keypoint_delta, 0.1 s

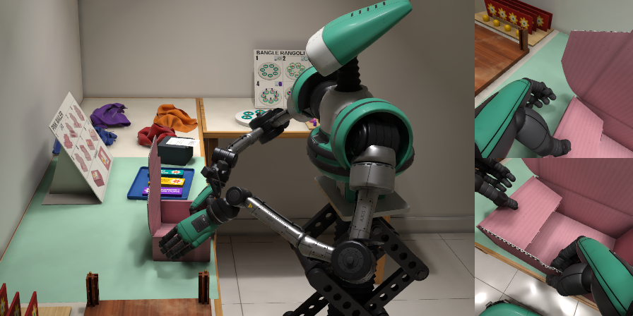R -54 862 1703, 32 86 -39, -95 27 -18, 0, tips 15 42 124, 18 55 124, 4 55 124, -13 53 121, -27 53 109. L -141 809 1553, -44 71 56, 68 -15 72, 73, tips 14 -3 124, 21 -90 126, 4 -90 125, -13 -91 122, -27 -92 108. Base. Camera 1688, 1 35 94, 100 -3 0

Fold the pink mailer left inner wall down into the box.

R498506500505498502505500502t501528487i501484493m501491496r501497499l500500500 L501488513492513484512514479t494496500i500500500m500500500r500501500l500500500 B500500500
